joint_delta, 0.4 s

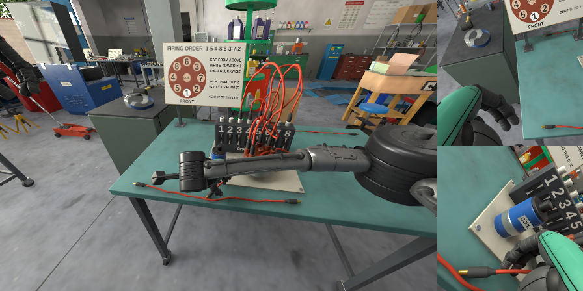R joints 103 17 -98 108 48 -102 90, 502 -5 851, 5 -29 -96, 99 -10 8, 24, tips 15 27 125, 24 66 126, 6 67 126, -10 40 66, -22 39 60. L joints 109 75 -47 101 94 -105 44, 459 350 1161, -6 -30 -95, -98 -18 12, 24, tips 15 -27 124, 23 -66 125, 7 -66 125, -10 -40 66, -22 -39 60. Torso joints 169. Base. Head 0 22. Camera 193 1 1228, 82 0 -57, 0 -100 0

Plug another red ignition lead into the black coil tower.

R503585501578467625396500t500501500i500500500m500499500r500500500l500500500 L500500500500500500500499t500500500i500500500m500500500r500500499l501500500 E501500
